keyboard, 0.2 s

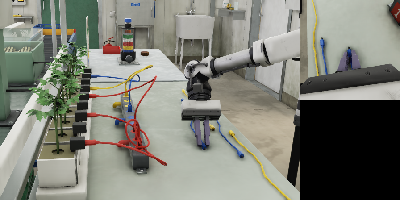R 158 416 979, 3 76 -65, -100 0 -5, 11. Base. Camera 432, 0 29 96, 100 -2 0

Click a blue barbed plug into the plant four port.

> d7 r19 s1 e4 x11
